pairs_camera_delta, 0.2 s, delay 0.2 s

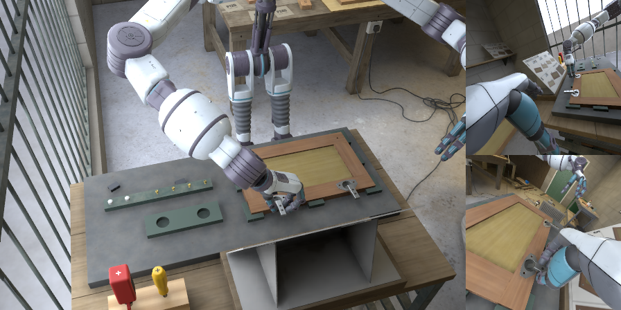R 140 146 1251, 2 68 73, 97 -19 15, 18, tips 21 38 154, 30 75 155, 6 76 154. L 628 -31 1257, -42 68 60, 59 -30 75, 119, tips 21 14 152, 30 -130 154, 6 -130 154. Base. Camera 1078, 0 -69 -72

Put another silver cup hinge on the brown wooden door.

R: position x=+0 y=+0 z=+0 grip=+7 thumb thumb_x=+0 thumb_y=-3 thumb_z=-1 index index_x=+0 index_y=+7 index_z=+0 middle middle_x=+0 middle_y=+4 middle_z=+0 | L: position x=+0 y=+0 z=+0 thumb thumb_x=+0 thumb_y=+0 thumb_z=+0 index index_x=+0 index_y=+0 index_z=+0 | base forward=+0 left=+0 turn_left=+0.0
